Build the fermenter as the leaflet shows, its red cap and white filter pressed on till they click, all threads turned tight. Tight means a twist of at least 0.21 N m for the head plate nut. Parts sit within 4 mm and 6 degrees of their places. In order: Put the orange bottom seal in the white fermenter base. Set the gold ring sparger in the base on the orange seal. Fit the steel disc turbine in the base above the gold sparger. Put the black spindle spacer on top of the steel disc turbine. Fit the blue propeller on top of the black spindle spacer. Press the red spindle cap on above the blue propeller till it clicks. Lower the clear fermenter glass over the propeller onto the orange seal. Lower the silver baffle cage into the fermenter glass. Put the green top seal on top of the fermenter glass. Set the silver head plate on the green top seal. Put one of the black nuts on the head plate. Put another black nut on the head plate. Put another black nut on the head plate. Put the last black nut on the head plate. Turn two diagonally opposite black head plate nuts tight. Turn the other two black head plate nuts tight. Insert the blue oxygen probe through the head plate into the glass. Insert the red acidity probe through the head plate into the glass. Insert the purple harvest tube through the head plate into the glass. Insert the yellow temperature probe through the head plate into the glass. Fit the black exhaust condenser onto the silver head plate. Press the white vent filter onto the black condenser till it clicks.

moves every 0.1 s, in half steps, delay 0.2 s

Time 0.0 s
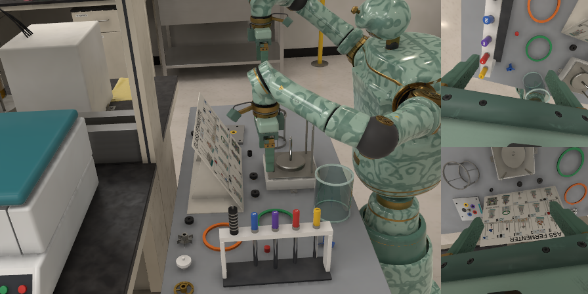C530 R531641618500600500505500400110e567601678 L524665512500600501494499600110e581631470

hold
L509504495500512500500
L517510486500530500500
R503498500 L529518478500546500500
L536524471500560500500
L541526467500568500500
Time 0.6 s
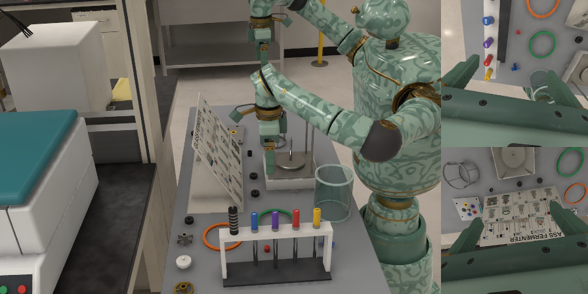C530 R531641618500600500505500400110e567601678 L528668509500600501515499599110e584634467

L541526467499568499500
L542526469499570499500
L543528467499572499500
L542528466499570499500
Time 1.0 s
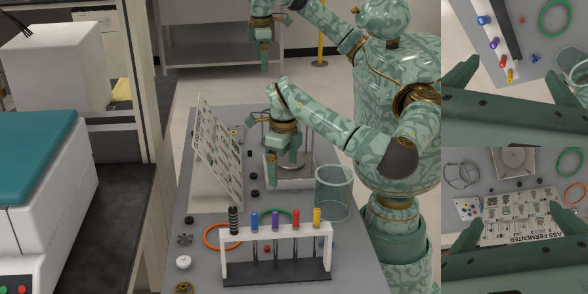C530 R531640618500600500505500400110e567601678 L536674502500600500563500578110e592642460

L539526469500568500500e542534480
L535522473500562500500
L529518478500550497500
L520512487500530497500
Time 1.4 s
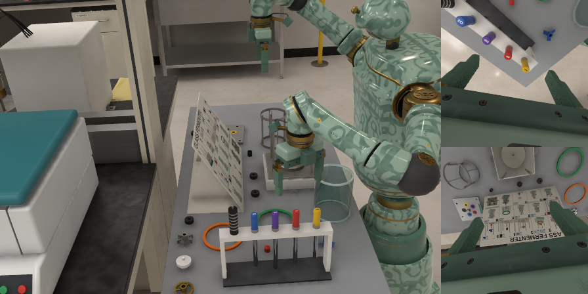C530 R531640618500600500505500400110e567602678 L546680494499600500595500532110e602649456

L509504495500512500500
hold
R500500500
hold
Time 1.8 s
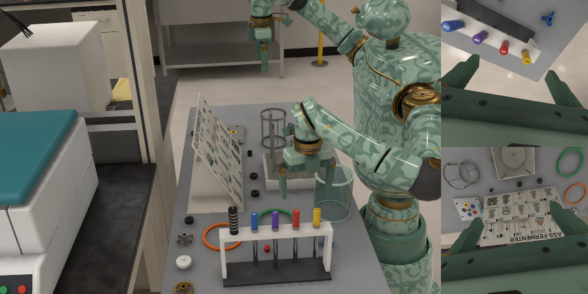C530 R531640618500600500505500400110e567601678 L547681493500600500597500522110e605649455

R503494500 L503494500
R504480502e507480499 L503480500e504476502
R504462502e511462498 L503464500e507454502
R506450500e513452493 L503452500e506446503
R503450500e513452491 L503448500e503450503
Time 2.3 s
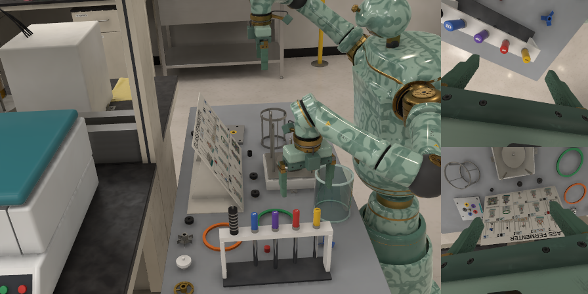C530 R531636618500600500505500400110e569597677 L547677493500600500597500522110e606644455

R499458499e510456493 L500456500e503456503
R497458500e510458496 L499460501e504454504
R500458500e510458496 L501458501e503454503
R501460501e509458495 L501460501e503456503
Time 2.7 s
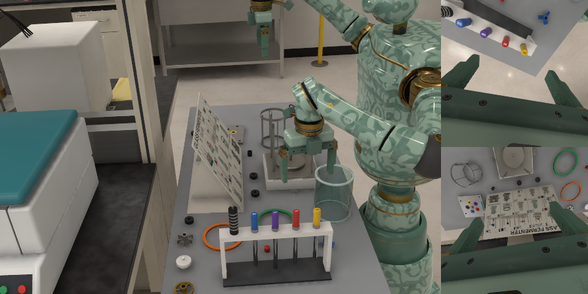C530 R531625618500600500505500400110e571587676 L548667493500600500597500523110e606633456

R500466500e506462497 L500466500e503458503
R497478500e503468500 L499476499e504462502
Le506478500
hold
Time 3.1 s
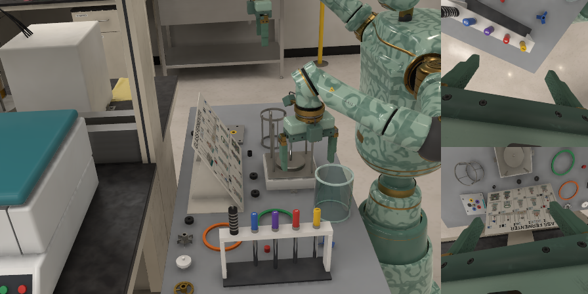C530 R531618618500600500505500400110e573578675 L547659493500600500597500523110e607624456

hold
hold
hold
hold
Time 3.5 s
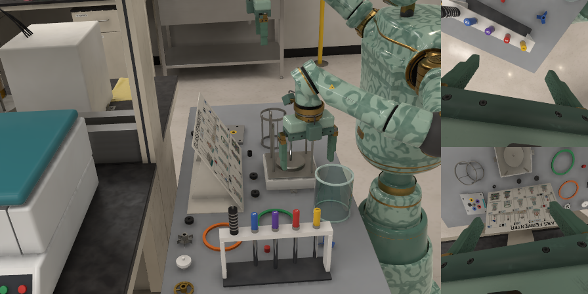C530 R531618618500600500505500400110e572578675 L547659493500600500597500523110e608623456

L501498501 B501506503
B503517509
B505528515
B507537519
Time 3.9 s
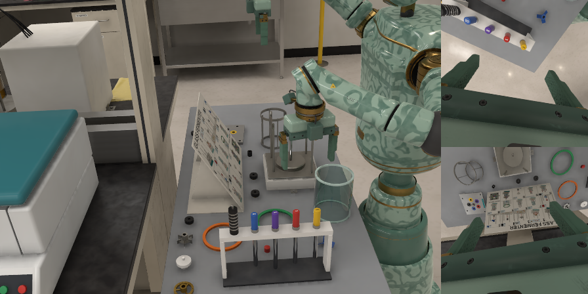C530 R530618612500600499507499400110e571577671 L549659487500600500597500524110e609623452

B508544523
B509550526
B509552527
B508550527
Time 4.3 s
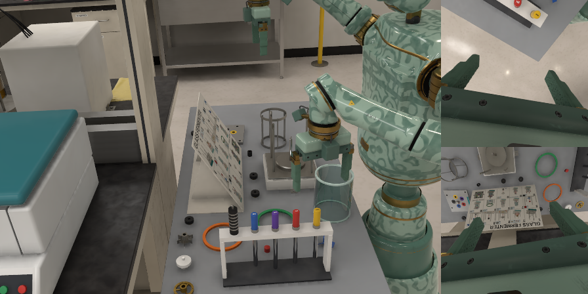C530 R527618586500600500513500401110e563577646 L553659463500600500595500531110e616623431

B508547525
B508543522
B506535518
B504524513
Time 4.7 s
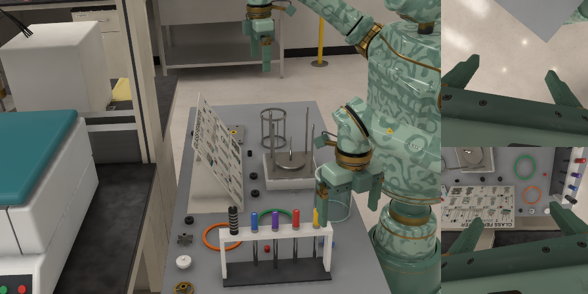C530 R525618555500600500521500402110e557577618 L561659434500600500593500538110e627623408

B503513507
hold
L498496507
hold
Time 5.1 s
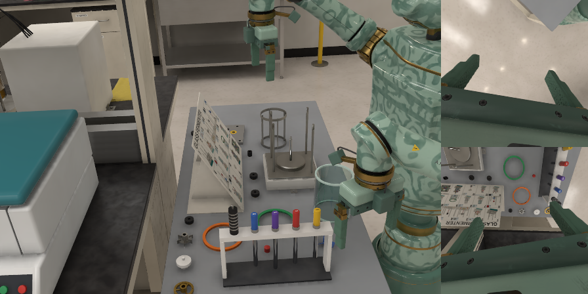C530 R525618545500600500523500403110e556577609 L564659425500600500592500540110e630623400

hold
hold
R497512497500512497460
R493530496500526494460
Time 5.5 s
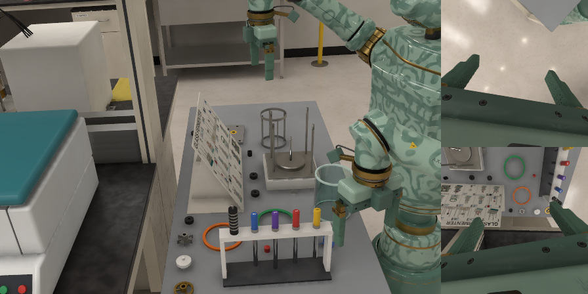C530 R525618545500600500523500403110e556577609 L564659425500600500592500540110e630623400

R489560488500542492460
R488588481500558492462
R487606477499566490500
R485612478496568487500
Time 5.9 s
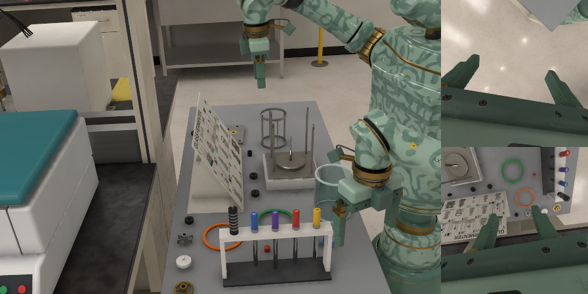C530 R523631542506600499492500400032e550585607 L564659425500600500592500540110e630623400

R482612478495568489500
R484612477493570490500
R484614474490570490500
R481612474489568491500
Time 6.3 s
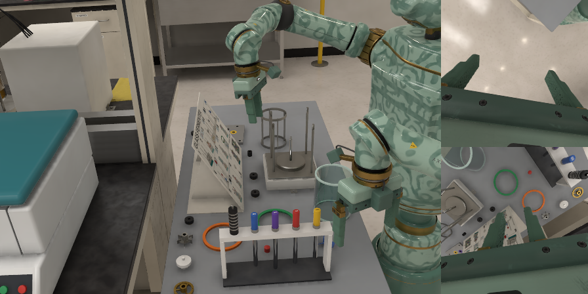C530 R519657537513599491442501418032e543602607 L564659425500600500592500540110e630623400

R480612475489570494500
R478614474487572495500
R478614474487570495500
R477614475486568497500
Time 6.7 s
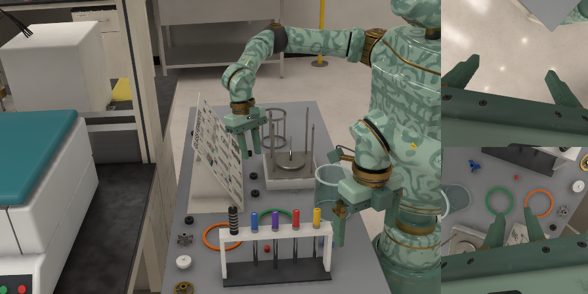C530 R514685531510596475406501466032e540621608 L564659425500600500592500540110e630623400

R475610474486568500500
R475610477486570502500
R475612477487570504500
R472612476487568507500
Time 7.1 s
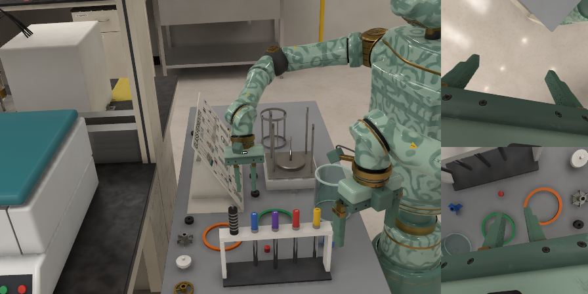C530 R508711525494593465402501518032e541639608 L564659425500600500592500540110e630623400

R472608479487564507500
R478600482490558507500
R483574488493542507500
R489548494497526506500
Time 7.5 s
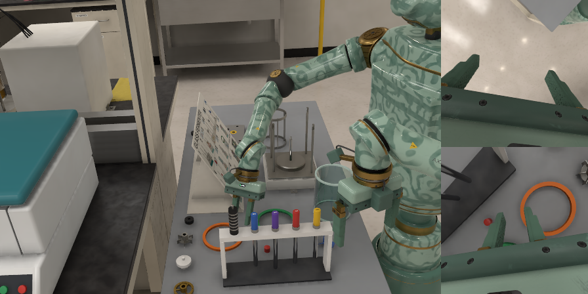C530 R504732521477590464418501557032e546656601 L564659425500600500592500540110e630623400

R494524497498512504500
R497506500
hold
R501498501500500500500
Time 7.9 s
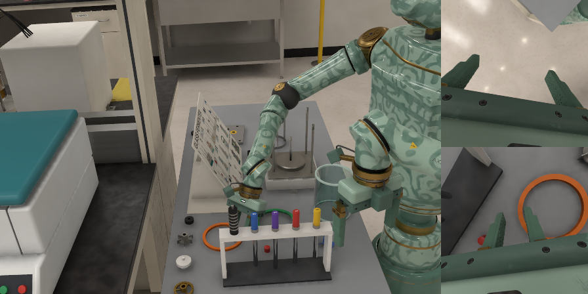C530 R502739520470589466425500566032e548661598 L564659425500600500592500540110e630623400

R501502501
R496516507
R494532511
R497534508
